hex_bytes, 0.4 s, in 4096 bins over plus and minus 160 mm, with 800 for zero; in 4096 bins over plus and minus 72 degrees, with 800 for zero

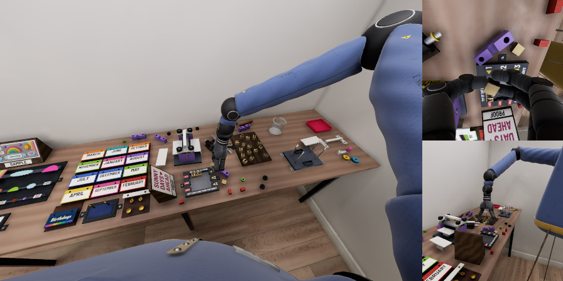R 20 677 418, -18 97 -16, 16 -13 -98, 11, tips 0 -20 159, 15 7 158, -15 20 160. Base. Camera 761, 0 74 67, 100 0 0

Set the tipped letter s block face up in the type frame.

9A38417966B8791B2FFFF800800800800800800800800800800800800
